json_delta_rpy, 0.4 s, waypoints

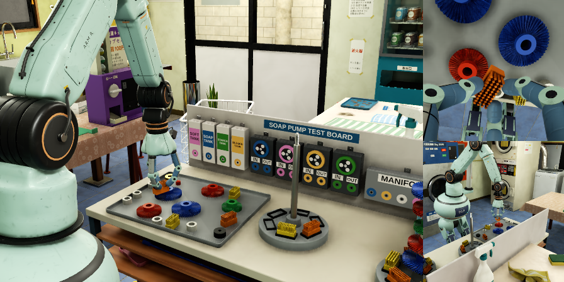R 411 94 854, -1 -3 -100, -30 -95 3, 23, tips 0 -22 146, 15 10 145, -16 10 145. Base. Camera -434 -653 1359, 78 53 -33, 56 -83 -2

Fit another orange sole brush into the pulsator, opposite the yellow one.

{"arm": {"position": {"x": 49.5, "y": -100.5, "z": 1.3}, "rotation": {"roll": 0.0, "pitch": -0.3, "yaw": -21.4}, "grip": 0.06, "thumb": {"thumb_x": 0.0, "thumb_y": 4.4, "thumb_z": -2.0}, "index": {"index_x": -2.9, "index_y": -3.2, "index_z": -2.0}, "middle": {"middle_x": 2.9, "middle_y": -3.3, "middle_z": -1.0}}, "base": {"forward": -0.1, "left": -0.1, "turn_left": 0.0}}
